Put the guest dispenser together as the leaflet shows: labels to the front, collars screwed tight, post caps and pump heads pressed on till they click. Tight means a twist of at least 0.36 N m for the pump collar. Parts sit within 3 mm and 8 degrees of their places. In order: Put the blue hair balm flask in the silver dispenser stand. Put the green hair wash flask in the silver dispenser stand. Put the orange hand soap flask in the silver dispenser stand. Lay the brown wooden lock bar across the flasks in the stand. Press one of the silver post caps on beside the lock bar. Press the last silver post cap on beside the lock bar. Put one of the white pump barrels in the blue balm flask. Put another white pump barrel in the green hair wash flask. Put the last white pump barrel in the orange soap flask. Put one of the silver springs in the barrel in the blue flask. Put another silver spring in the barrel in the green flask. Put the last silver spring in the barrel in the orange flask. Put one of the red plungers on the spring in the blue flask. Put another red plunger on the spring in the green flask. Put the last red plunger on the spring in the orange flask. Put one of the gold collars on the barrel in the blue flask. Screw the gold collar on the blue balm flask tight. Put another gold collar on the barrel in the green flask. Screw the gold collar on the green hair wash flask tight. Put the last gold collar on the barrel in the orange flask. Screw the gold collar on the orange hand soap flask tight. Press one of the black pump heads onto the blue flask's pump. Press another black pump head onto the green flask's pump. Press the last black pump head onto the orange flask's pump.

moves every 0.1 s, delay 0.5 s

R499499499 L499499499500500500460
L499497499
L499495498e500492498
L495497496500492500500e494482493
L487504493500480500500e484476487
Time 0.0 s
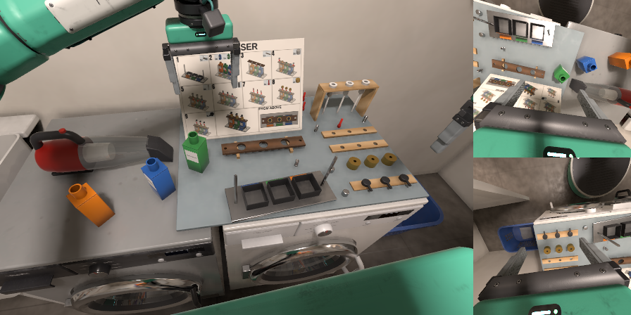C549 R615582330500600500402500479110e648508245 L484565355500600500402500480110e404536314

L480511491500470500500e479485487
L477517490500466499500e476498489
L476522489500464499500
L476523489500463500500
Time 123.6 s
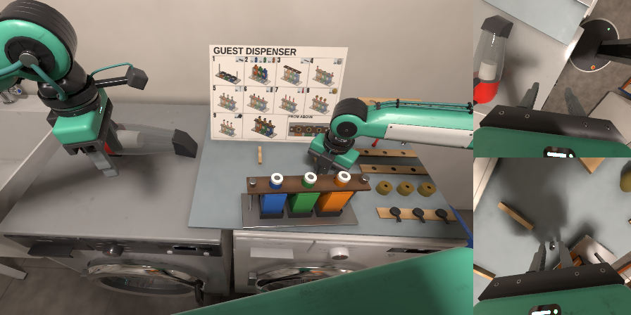C549 R562633347500600500574500433026e642558304 L442581318500600500522500403054e358539280

hold
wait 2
R500497499
R500495499
R499484499
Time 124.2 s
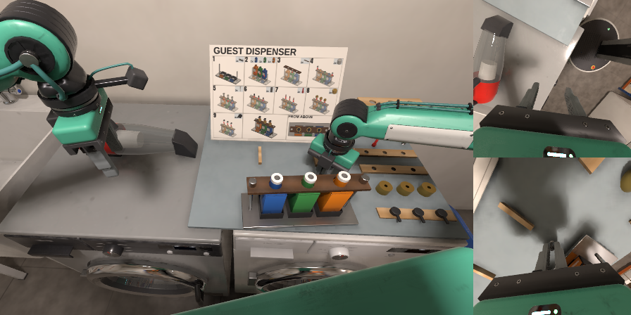C549 R562633347500600500574500433010e642558304 L442581318500600500522500403054e358539280

R499466499
R499452499
R499448499e501483498
R498447499
R496447497
R488452492499500500500
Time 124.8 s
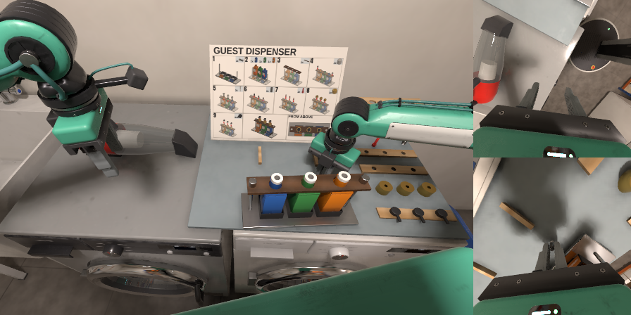C549 R562630347500600500574501433010e643558304 L442581318500600500522500403054e358539279

R477459485
R467470479
R460482474e477483526
R456491471
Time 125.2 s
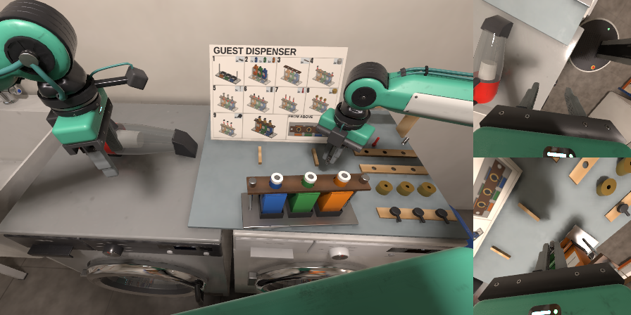C549 R561609347500600501575501433010e644551302 L442581318500600500522500403054e358539280

R455494470
R455496470
R456496471
R463499475e464489526
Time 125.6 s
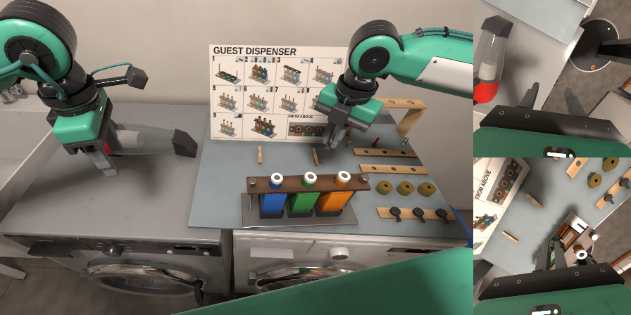C549 R553592341500600500575500433010e639546308 L442581318499600500522500403054e358539280

R473504482e473491518
R485506489e483499511
R494505495e493502505
Re498504502
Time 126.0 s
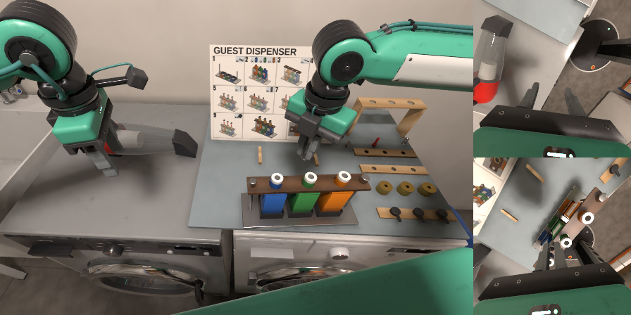C549 R535589329500600501575500433010e627540320 L442581318500600500522500403054e358539280

R501500499
hold
R500500499
hold
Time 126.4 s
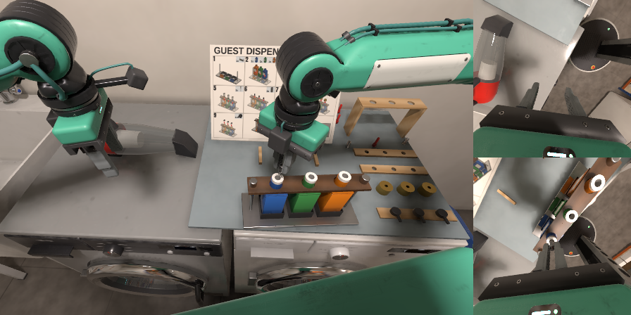C549 R523591321500600500575500433010e616536328 L442581318500600500522500403054e358539280

hold
hold
hold
hold
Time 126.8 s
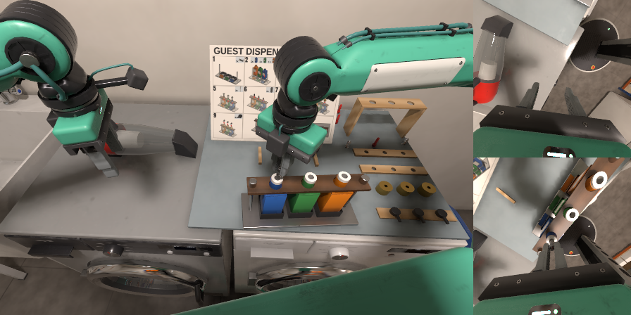C549 R523592321500600500575500433010e615537329 L442581318500600500522500403054e358539280

R500501498
R499504498
R499506499
R500506499
R500505499
R500504499
hold
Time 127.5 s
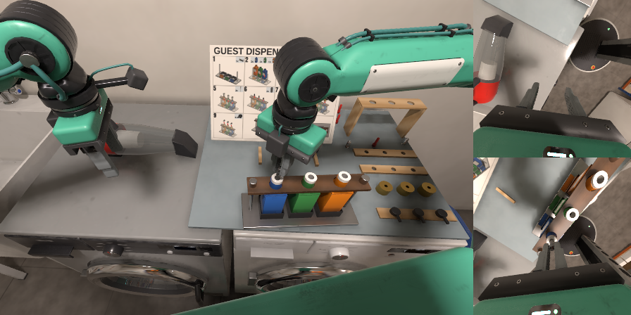C549 R522592321500600500575500433010e615537329 L442581318500600500522500403054e358539280

hold
hold
R500503499
R500506499
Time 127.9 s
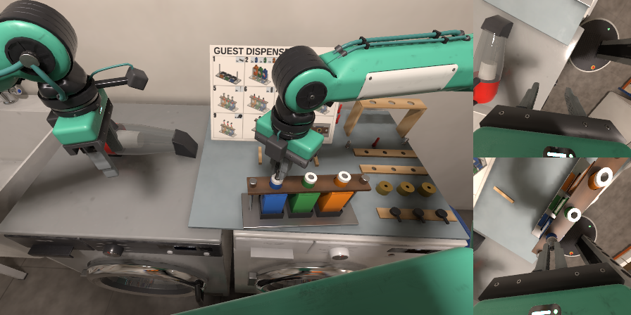C549 R522595321500600500575500433010e615539329 L442581318500600500522500403054e358539279

R500507498
R501505498
hold
R500500499
hold
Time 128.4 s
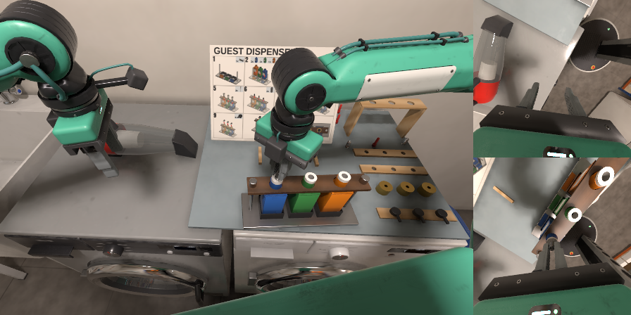C549 R522596321500600500575500433010e615540330 L442581318500600500522500403054e358539280

hold
R500499499500500500516
hold
hold
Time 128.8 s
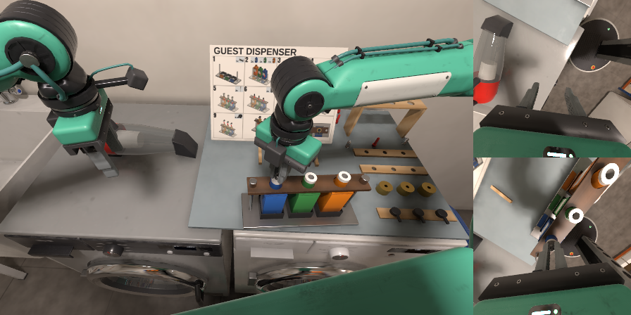C549 R522598321499600500575500433010e615541330 L442581318500600500522500403054e358539280

hold
hold
R501495499
R503491501
R514487510
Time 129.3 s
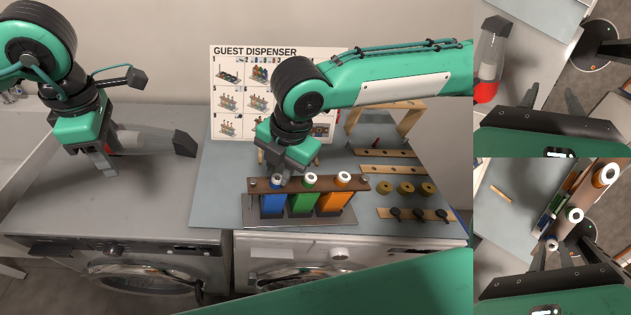C549 R522598321500600500575500433026e615541330 L442581318500600500522500403054e358539279

R526487520e526498480
R536491528
R540496531
R542500532
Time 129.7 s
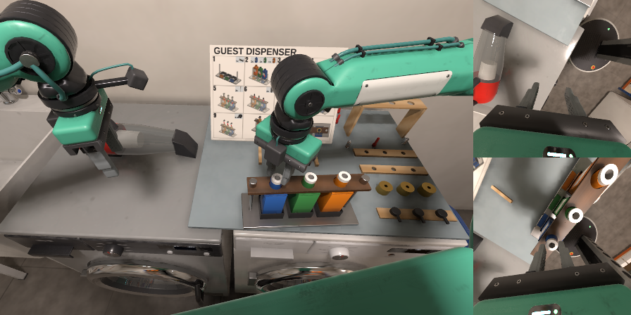C549 R522597321500600500575500433026e615541330 L442581318500600500522500403054e358539279

R541502532
R541504532
R540507532e518508480
R540511531e515506482
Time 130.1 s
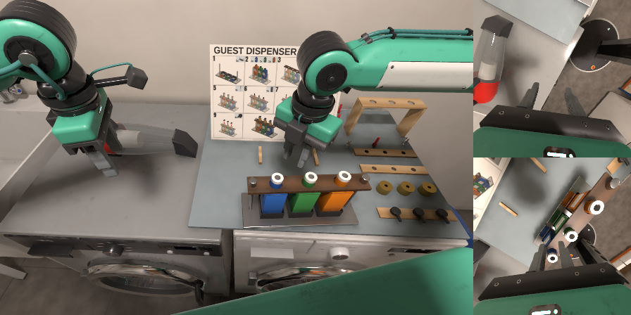C549 R534592331499600500575500433026e625540322 L442581318500600500522500403054e358539280

R539514531
R538518530
R537521529
R536523528501500499500
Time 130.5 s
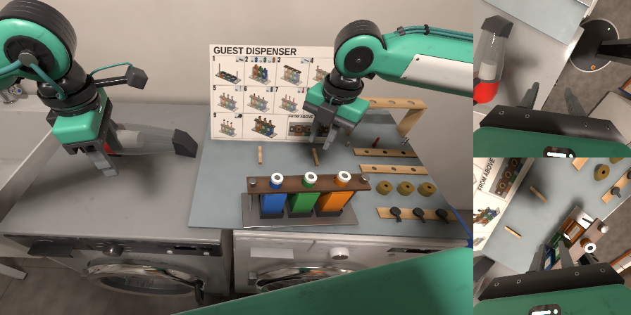C549 R551594345499600499575500433026e636545311 L442581318500600500522500403054e358539279

R535525528
R534526527
R534527527
R534526527e498503502
